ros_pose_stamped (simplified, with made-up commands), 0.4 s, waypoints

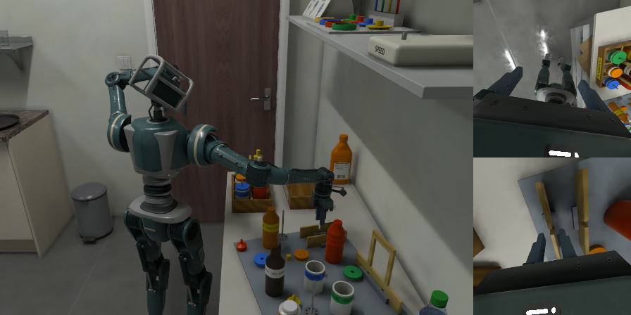R 119 -716 90, 0 0 -100, -79 -61 0, 28. L 333 114 416, 0 0 -100, 0 -100 0, 110. Base. Camera -1247 -933 982, 84 37 -41, 40 -92 -1
right_pose: {position: {x: 0.1187, y: -0.7162, z: 0.0896}, orientation: {x: -0.897, y: 0.443, z: 0.002, w: 0.001}}
right_gripper: {position: 0.0277}
left_pose: {position: {x: 0.3333, y: 0.1144, z: 0.4157}, orientation: {x: 1.000, y: 0.000, z: 0.000, w: 0.000}}
left_gripper: {position: 0.1100}
base: {forward: 0.0000, left: 0.0000, turn_left: 0.000}

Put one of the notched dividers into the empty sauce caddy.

right_pose: {position: {x: 0.1210, y: -0.7165, z: 0.0487}, orientation: {x: -0.898, y: 0.439, z: 0.002, w: 0.001}}
left_pose: {position: {x: 0.3336, y: 0.1142, z: 0.4157}, orientation: {x: 1.000, y: 0.000, z: 0.000, w: 0.000}}
